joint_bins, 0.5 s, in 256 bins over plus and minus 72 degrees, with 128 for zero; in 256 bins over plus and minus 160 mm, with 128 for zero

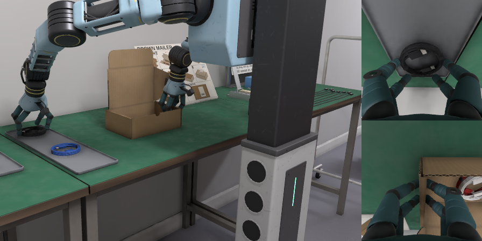R joints 91 31 -125 110 63 -56 1, 427 -111 47, 20 0 -98, 1 100 0, 3, tips 19 -8 130, 19 11 130, -19 10 131, -19 -9 130. L joints 76 38 -110 53 91 -39 -71, 643 341 29, 37 -2 -93, 2 100 -1, 79, tips 18 47 131, 19 -48 131, -19 -30 131, -19 30 131. Torso joints 759. Base. Camera -609 901 426, 67 -69 -27, -71 -70 3

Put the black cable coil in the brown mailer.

128 128 128 128 128 128 128 0 128 128 128 128 128 128 128 128 128 128 128 128 150 146 125 171 110 113 156 147 128 131 128 128 121 128 128 122 128 128 134 128 128 128 128 128
